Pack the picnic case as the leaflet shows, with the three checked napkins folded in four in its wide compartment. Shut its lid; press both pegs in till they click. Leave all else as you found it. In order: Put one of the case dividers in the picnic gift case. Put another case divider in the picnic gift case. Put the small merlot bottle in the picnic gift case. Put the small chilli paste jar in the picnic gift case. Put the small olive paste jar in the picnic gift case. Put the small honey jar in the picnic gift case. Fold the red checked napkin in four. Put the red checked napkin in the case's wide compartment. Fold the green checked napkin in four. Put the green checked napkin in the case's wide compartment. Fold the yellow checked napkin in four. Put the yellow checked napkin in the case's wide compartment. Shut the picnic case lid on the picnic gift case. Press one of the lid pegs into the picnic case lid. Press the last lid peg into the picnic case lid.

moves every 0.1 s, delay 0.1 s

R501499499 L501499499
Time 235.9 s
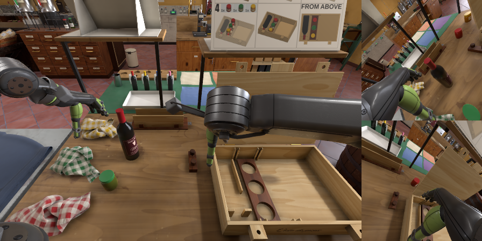C539 R522583329501600500535499593096t515488623i521606624m504606625r487607622l472604602e588534283 L426582350500600499464500407096t515512623i521394624m504394625r487393622l472396602e374534265 E521539

E492490
E472465
E447433
E427408
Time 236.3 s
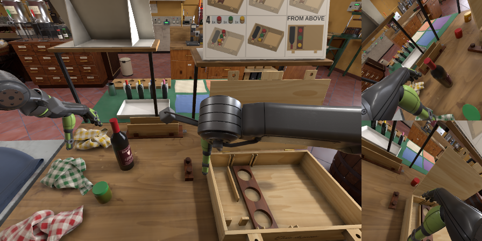C534 R516584329501600500530500596096t515488623i521606624m504606625r487607622l472604602e584536288 L419584345500600499470500405096t515512623i521394624m504394625r487393622l472396602e372535256 E518534

E421400
E431414
E455445
hold
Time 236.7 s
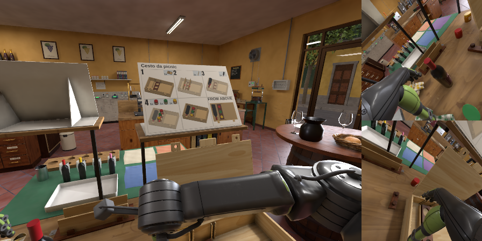C512 R484593328500600500499500600096t515488623i521606624m504606625r487607622l472604602e562544309 L387592313501600500500500400096t515512623i521394624m504394625r487393622l472396602e370544214 E500511

hold
L501498499
hold
hold
hold
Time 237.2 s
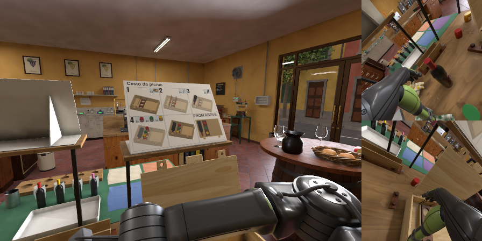C508 R480594327500600500494500600096t515488623i521606624m504606625r487607622l472604602e558546312 L383593307501600500505500400096t515512623i521394624m504394625r487393622l472396602e371545208 E497508

E501502
E506518
E514547
E524581
E532609
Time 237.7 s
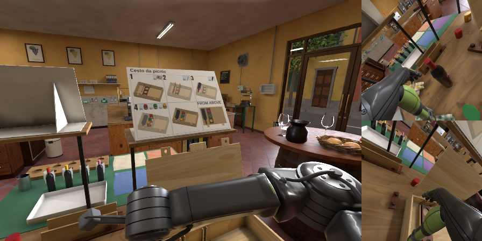C515 R483592328500600500497500600096t515488623i521606624m504606625r487607622l472604602e561543310 L386591311501600500502500400096t515512623i521394624m504394625r487393622l472396602e370543212 E499514

E536621
E535617
E528594
E518560
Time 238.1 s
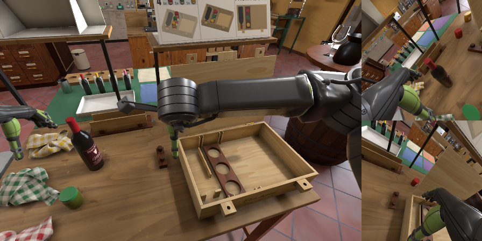C544 R498581332500600500512500599096t515488623i521606624m504606625r487607622l472604602e572533304 L399580330500600499487500401096t515512623i521394624m504394625r487393622l472396602e370532235 E507543

hold
hold
hold
hold
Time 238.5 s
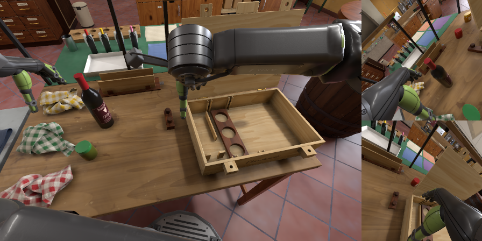C552 R502579334501600500516500599096t515488623i521606624m504606625r487607622l472604602e576530302 L404578336500600499483500401096t515512623i521394624m504394625r487393622l472396602e370529242 E510552

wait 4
R501500498499500501500
R501501496497501502500
R502502495496501503500
R502503494495501504500e505510501
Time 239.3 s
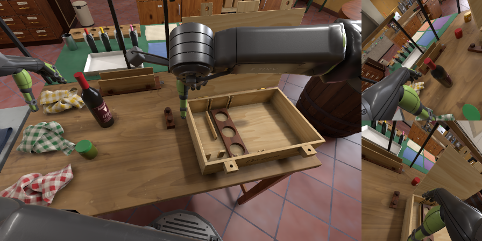C552 R502579334499600498517502599096t515488623i521606624m504606625r487607622l472604602e576530302 L404578336500600499483500401096t515512623i521394624m504394625r487393622l472396602e370529242 E510552

R502504493493501505500e506512501
R502505492492502506500e507514501
R503505491490502507500e509516500
R503505489489502508500e509520500
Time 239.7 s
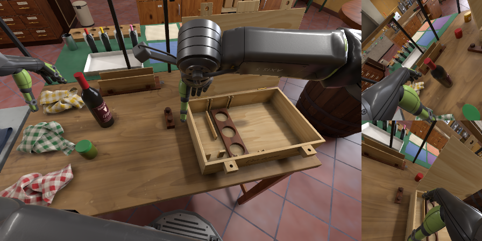C552 R502581331492599488518513597096t515488623i521606624m504606625r487607622l472604602e579535302 L404578336500600499483500401096t515512623i521394624m504394625r487393622l472396602e370529242 E510552

R504505488488503509500e510520499
R505505487486503510500e514521497
R506505487485503511500e514524496
R506504486484503512500e515526495
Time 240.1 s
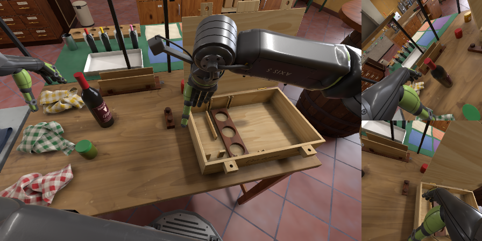C552 R503583325478593471519533592096t515488623i521606624m504606625r487607622l472604602e585544302 L404577336500600499483500401096t515512623i521394624m504394625r487393622l472396602e370529242 E510552

R507502485484503512500e515528493
R509501485483504513500e515529491
R511501485482504514500e517531488
R513499485481504515500e518531485
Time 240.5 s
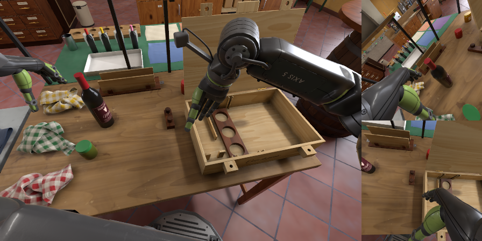C552 R505584318460577451515558580096t515488623i521606624m504606625r487607622l472604602e592556298 L404578336500600499483500401096t515512623i521394624m504394625r487393622l472396602e370529242 E510552

R515497486481505516500e519530482
R518496486481505517500e520532478
R521495487481505517500e518533476
R524493487481506517500e518531473
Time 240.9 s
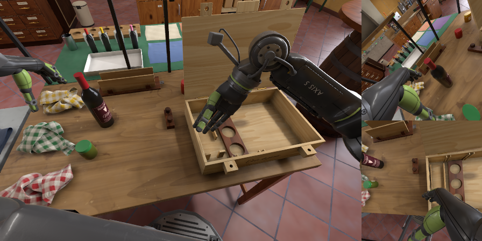C552 R511582312440548436502581559096t515488623i521606624m504606625r487607622l472604602e600570290 L404578336500600499483499401096t515512623i521394624m504394625r487393622l472396602e370529242 E510552

R527492488482507518500e519529469
R530492488483507519500e518526466
R534491488483507519500e518523463
R537490488483508518500e517520461
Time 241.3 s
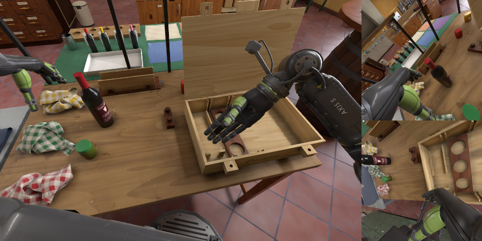C552 R522578307426511434483592535096t515488623i521606624m504606625r487607622l472604602e608583277 L404577336501600499483500401096t515512623i521394624m504394625r487393622l472396602e370529242 E510552

R540489488484508518500e516517459
R542487487486508518500e516512457
R544486486487509518500e516508455
R545485486488509517500e515503456
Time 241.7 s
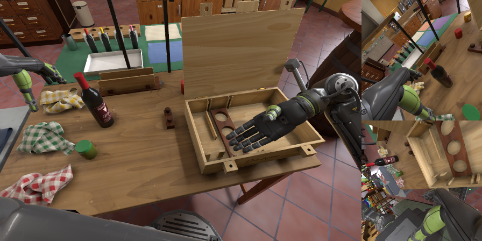C552 R539572303420475446461590516096t515488623i521606624m504606625r487607622l472604602e616590259 L404578336501600499483500401096t515512623i521394624m504394625r487393622l472396602e369529243 E510552

R545482486488509516500e514498457
R542478490487512515500e512494459
R534471503483518516500e509493462
R523467521476523517500e505496470
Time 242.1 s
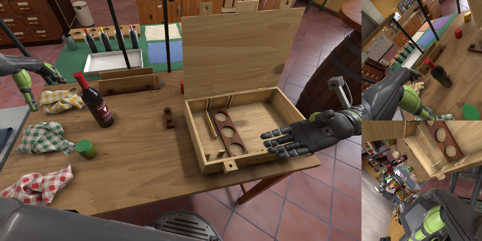C552 R558563299422447466442581508096t515488623i521606624m504606625r487607622l472604602e622589239 L404577336500600500483500401096t515512623i521394624m504394625r487393622l472396602e369529243 E510552

R516469533471525518500e501500479
R515473537470523519500e499503484
R520476537470522522500e498503486
R525480534470520524500e497503486
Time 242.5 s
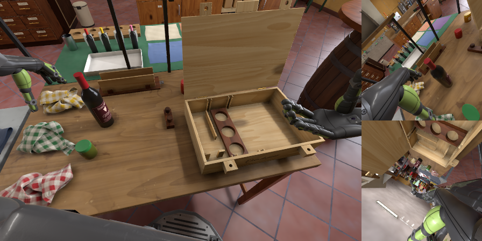C552 R567548313437425519424565502096t515488623i521606624m504606625r487607622l472604602e624588229 L404577336500600500483500401096t515512623i521394624m504394625r487393622l472396602e369529243 E510552

R530484530470519527500e497503486
R534488526472517529500e498502486
R538492522473516531500e498502486
R540496517475515533500e498501486
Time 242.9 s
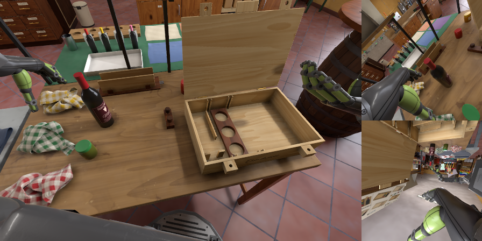C552 R582541328479427565405531503096t515488623i521606624m504606625r487607622l472604602e623589223 L404577336500600499483500401096t515512623i521394624m504394625r487393622l472396602e369529243 E510552

R541501512477514534500e497501486
R541505508478514535500e497500486
R541508503481514536500
R539511498484514537500
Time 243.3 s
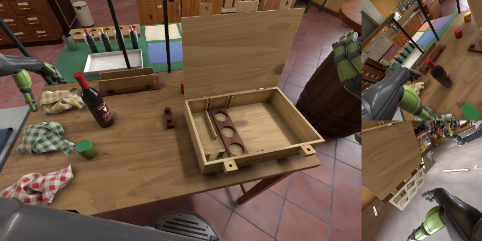C552 R601542335525458587403485521096t515488623i521606624m504606625r487607622l472604602e622589217 L404577337500600500483500401096t515512623i521394624m504394625r487393622l472396602e369530243 E510552

R537514494486514537500
R535516490488514536500e498498487
R533518486490515536500e499495486
R529518483492516535500e499496487
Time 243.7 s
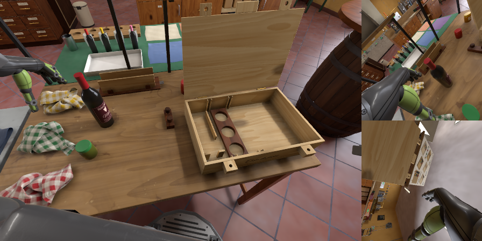C552 R619550332554501584431444546096t515488623i521606624m504606625r487607622l472604602e621589211 L404578336500600500483500401096t515512623i521394624m504394625r487393622l472396602e369529243 E510552

R526520480494516534500e498497489
R525521478495517533500e499496489
R524522477494517532500e499495490
R519523479491514529500
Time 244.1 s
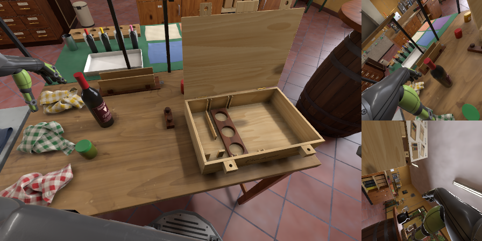C552 R631561323561541568479426564096t515488623i521606624m504606625r487607622l472604602e621587205 L404577336500600500483500401096t515512623i521394624m504394625r487393622l472396602e369529243 E510552

R512521485490508522500
R506517491490502516500e502495498
R502512495490498512500e503496500
R500509496491496510500e503496501
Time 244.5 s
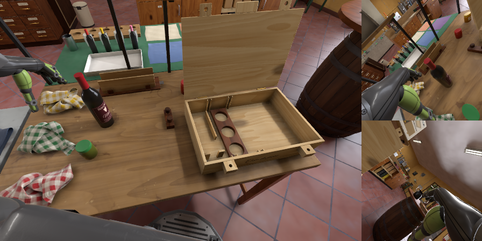C552 R636571316549569553513434574096t515488623i521606624m504606625r487607622l472604602e621584203 L404578337500600500483500401096t515512623i521394624m504394625r487393622l472396602e369529243 E510552

R497507497493495509500e502496500
R495505497494494509500e501497500
R494503497494494508500e502496501
R494502497495494508500e502497501
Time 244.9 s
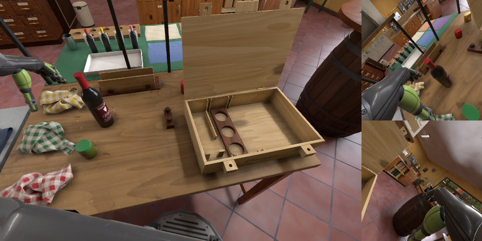C552 R634575314534581547516445582096t515488623i521606624m504606625r487607622l472604602e622583203 L404577337500600500483500401096t515512623i521394624m504394625r487393622l472396602e369529243 E510552

R493501497496494508500
R492499497497494507500
R492498497497494506500
R493498498497494505500
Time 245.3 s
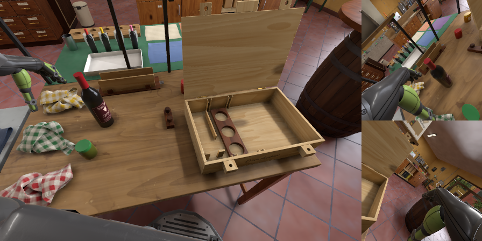C552 R631576312520587545513452587096t515488623i521606624m504606625r487607622l472604602e622581203 L404577337500600500483500401096t515512623i521394624m504394625r487393622l472396602e369529243 E510552

R493498498498494505500
R493497498498495504500
R494497498499496504500
R495497498499496504500
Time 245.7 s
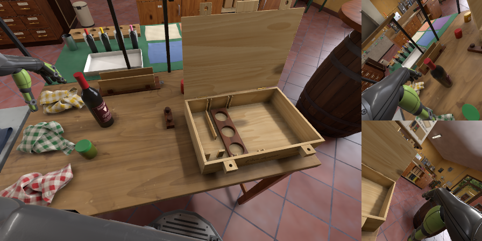C552 R627575311510590543509456590096t515488623i521606624m504606625r487607622l472604602e623580203 L404577337500600500483500401096t515512623i521394624m504394625r487393622l472396602e369529243 E510552

R496497498499497503500
R496497499500497502500
R497498499500498502500
R498499500500498501500
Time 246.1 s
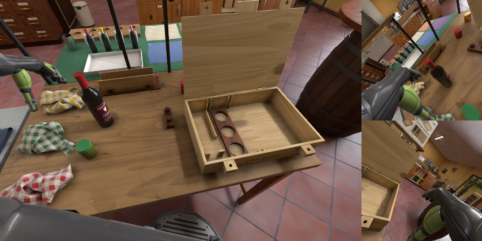C552 R625574310504590543506457590096t515488623i521606624m504606625r487607622l472604602e623580204 L404577337500600500483500401096t515512623i521394624m504394625r487393622l472396602e369529243 E510552

hold
hold
L500498501t500499500i500501500m500501500r500501500l500501500
L500490501500499500500t500489501i500512501m500512500r500512500l500509505
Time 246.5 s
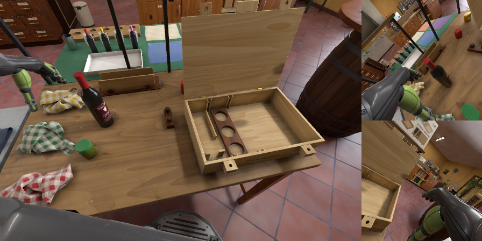C552 R624573309502590543504457590096t515488623i521606624m504606625r487607622l472604602e623580204 L404577337500600500483500401096t515512623i521394624m504394625r487393622l472396602e369529243 E510552

L501480501500498500500t500488501i500514501l500508504
L504468505500495501500t500486501i500513500m500512500r500512500
L507463510501494501500t500487500i500512500m500512500r500512500l501511503
L509474514501494501500t500488500i500512500m500512500r500512500l500513502e497519532
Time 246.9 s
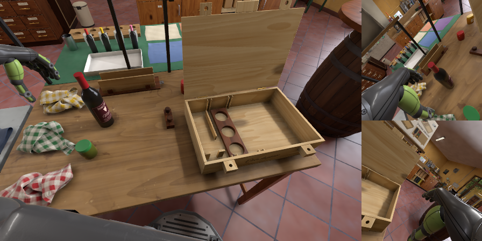C552 R624573310502590543505457590096t515488623i521606624m504606625r487607622l472604602e623580204 L404569337500600500487500401077t515500624i521409625m504406625r487405622l472406607e369530245 E510552

L511491517500496502500t500488500i500512500m500512500r500512500l500512501e496536541
L509500518499496502500t500489500i500505500m500512500r500511500l500508499
L508501518499495501500t500497500i500505500m500505500r500505500l500501499e509564560
L510501519500495501500t500498500m500504500r500505500l500502500e518549554
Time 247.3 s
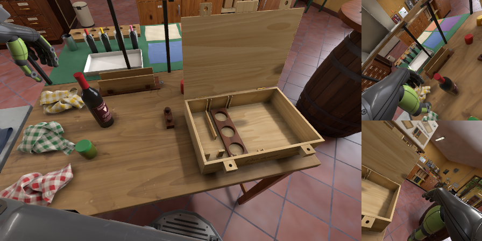C552 R624574310502590543505457590096t515488623i521606624m504606625r487607622l472604602e623580204 L408562344497600500494500400048t515485625i521422625m504421625r488421622l473421609e368546264 E510552

L518497528500496503500i500501500m500501500r500502500e525530556
L524499537500495503500t500490498i500504499m500504499e532518558
L528498543500494504500t500497500i500502500m500501500e533505552
L528499545500494504500t501490498i500507499m500503499e534498546
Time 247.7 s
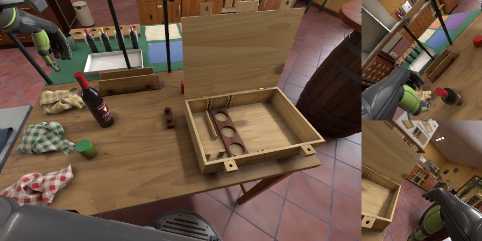C552 R624574309502590543505457590096t515488623i521606624m504606625r487607622l472604602e623580204 L415562356495600500502500400041t515481624i521425625m504425625r488425622l473423609e378561288 E510552

L525499545500494504500t500503501i500499501m500499501e534494540
L523501544500494503500m500499500e536496536
L521507544501494503500e534496530
L519515543501495503500i500499500e532500524
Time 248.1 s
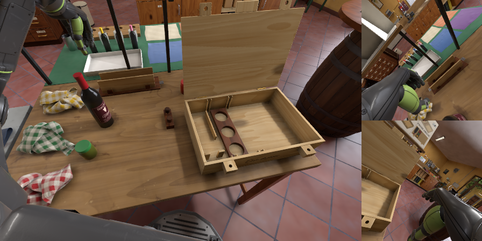C552 R624574309502590542505457590096t515488623i521606624m504606625r487607622l472604602e623580203 L426562376490599498511499401037t515479624i521427626m504426625r488425622l473423609e394560306 E510552

L516523541501496503500e530503520
L514530537501497503500e525507514
L510538529500497503500e519510509
L507544520500497503500
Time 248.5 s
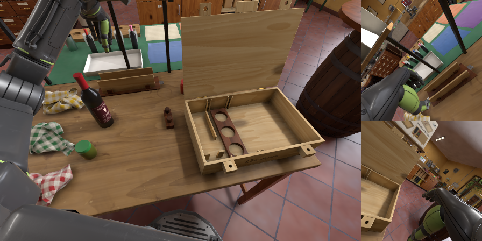C552 R624574309502590543505457590096t515488623i521606624m504606625r487607622l472604602e622580203 L434571393485599497518500402040t515480625i521426626m504425625r488425622l473423609e407560316 E510552

L503548511
L500549504
L498538501
L498524500
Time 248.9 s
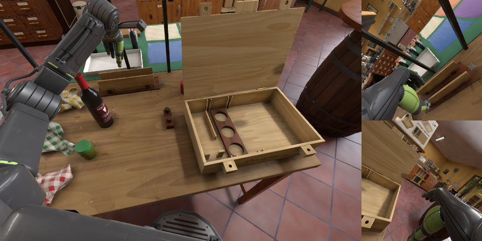C552 R624574309502590543505457590096t515488623i521606624m504606625r487607622l472604602e622581203 L436592399483598496520500402040t515480625i521426626m504425625r488425622l473423609e410569316 E510552

L499510499
L500503499
hold
hold
